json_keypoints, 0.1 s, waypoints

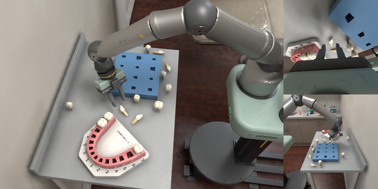R 590 149 56, -30 28 -91, -68 -73 0, 34. Base. Camera 428 694 904, 7 -57 -82, -99 -13 0
{"arm": {"points": [625.8, 114.8, 165.7, 608.4, 168.6, 56.5, 571.6, 129.2, 56.3]}, "base": [0.0, 0.0, 0.000]}

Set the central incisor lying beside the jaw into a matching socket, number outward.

{"arm": {"points": [624.7, 115.5, 162.7, 607.3, 169.3, 53.5, 570.5, 129.9, 53.2]}, "base": [0.5, 0.0, 0.000]}
